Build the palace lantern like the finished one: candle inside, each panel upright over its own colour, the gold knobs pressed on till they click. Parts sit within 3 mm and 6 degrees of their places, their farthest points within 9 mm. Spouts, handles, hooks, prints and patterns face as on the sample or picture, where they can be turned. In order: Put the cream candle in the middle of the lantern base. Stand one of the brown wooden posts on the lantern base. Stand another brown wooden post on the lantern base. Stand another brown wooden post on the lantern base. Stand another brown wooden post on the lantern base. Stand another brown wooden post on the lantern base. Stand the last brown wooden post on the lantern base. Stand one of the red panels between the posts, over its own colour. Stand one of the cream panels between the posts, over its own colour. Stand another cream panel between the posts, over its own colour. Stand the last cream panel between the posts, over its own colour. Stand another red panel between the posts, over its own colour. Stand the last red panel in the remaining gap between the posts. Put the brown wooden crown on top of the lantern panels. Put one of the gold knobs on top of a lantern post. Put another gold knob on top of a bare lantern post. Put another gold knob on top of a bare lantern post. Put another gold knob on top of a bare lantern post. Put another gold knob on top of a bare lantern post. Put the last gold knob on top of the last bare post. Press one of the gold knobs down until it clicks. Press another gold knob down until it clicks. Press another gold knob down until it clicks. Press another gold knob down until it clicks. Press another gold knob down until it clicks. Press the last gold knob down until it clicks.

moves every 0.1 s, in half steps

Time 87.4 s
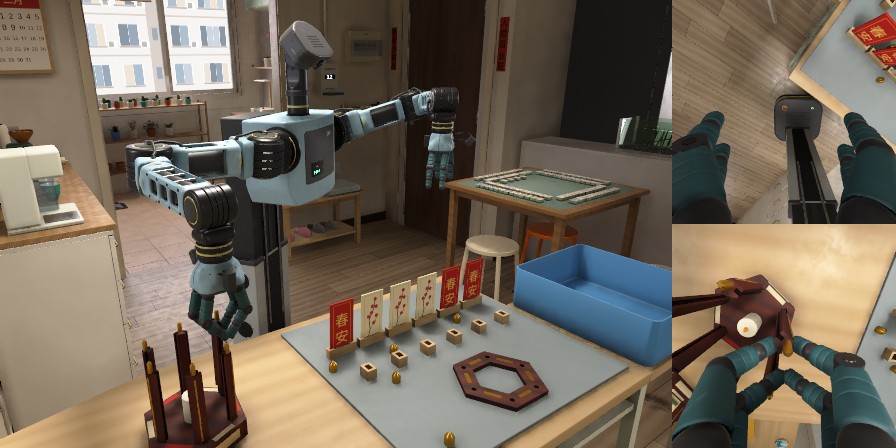C519 R450612432500600500577500564007t518489630i519512630m481505628r481495628e405552493 L574584590500600500463500407112t519566631i519434631m481434631r481566631e566539665

R499512502e500510500
hold
hold
hold
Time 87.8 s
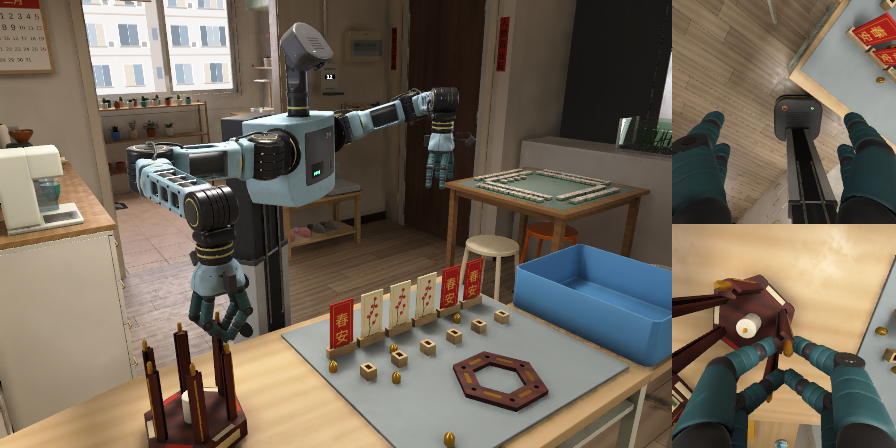C519 R451612432499600500577501564007t518489630i519512630m481505628r481495628e405554493 L575584590500600500463500407112t519566631i519434631m481434631r481566631e565540665

hold
R499494502
R499484502
R499482502t500518491i500470482m500479487
hold
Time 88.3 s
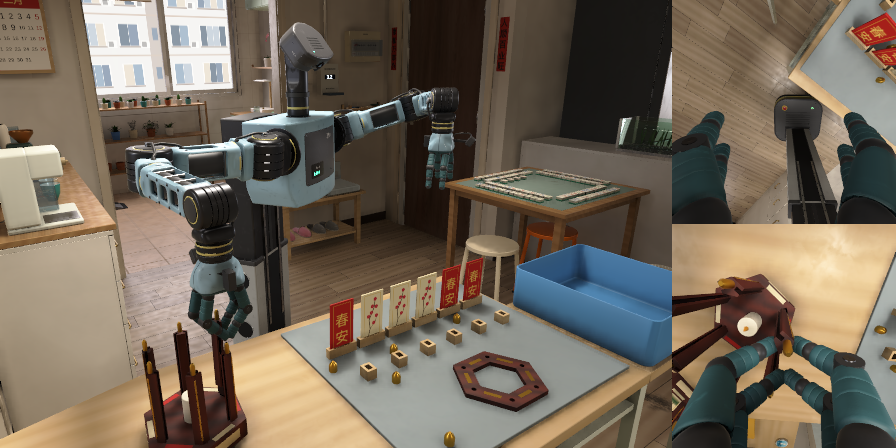C519 R451611431500600500577500564007t518489630i519512630m481505628r481495628e405553493 L574584589500600500463500407112t519566631i519434631m481434631r481566631e565540665

hold
hold
hold
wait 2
R500498503
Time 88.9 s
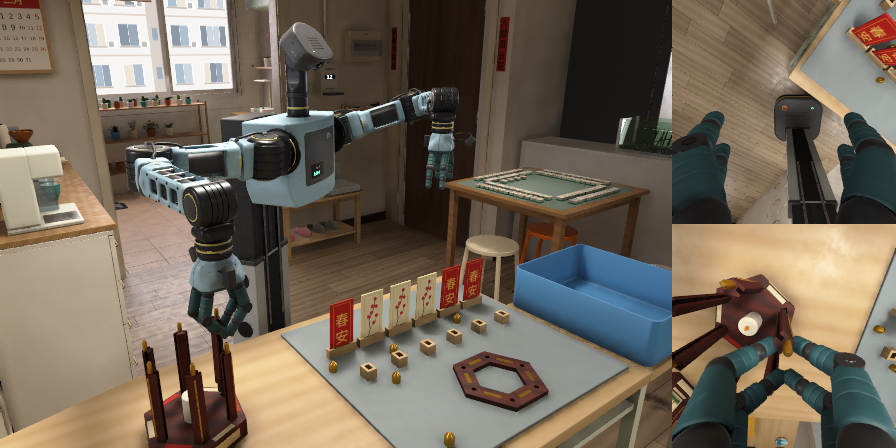C519 R451610431500600500577500564007t518489630i519512630m481505628r481495628e405553493 L574584589500600500463500407112t519566631i519434631m481434631r481566631e565540665

R503498505
hold
hold
hold
R500502503501502498500
